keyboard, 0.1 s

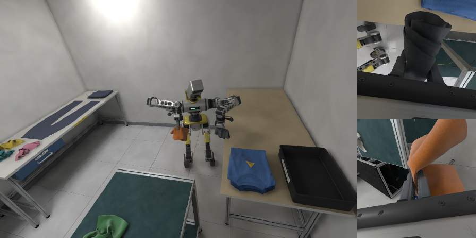R -112 847 1172, -8 79 -61, 11 61 78, 8. L 240 896 1114, -1 100 -5, -37 -5 -93, 35. Base. Camera 1913, -7 54 84, 99 13 0

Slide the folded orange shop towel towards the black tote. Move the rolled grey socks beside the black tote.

R> x2 L> x1 B 5 0 0.0
